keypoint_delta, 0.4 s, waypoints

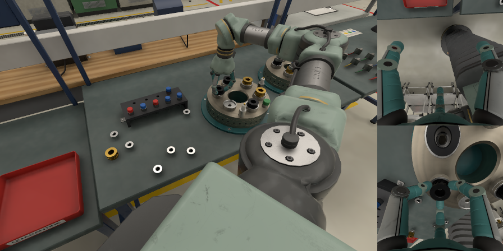R 131 475 628, 0 100 0, 46 0 -89, 38, tips 0 -27 146, 23 13 147, -24 14 146. L -342 216 17, 0 100 0, 60 0 80, 142, tips 0 82 147, 71 -41 147, -71 -41 147. Base. Head -53 49. Camera 580, 0 75 66, 100 0 0

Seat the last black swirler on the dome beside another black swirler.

R497474498492500516509500483t500490500i509506500m492505500 L500500500 B500500500
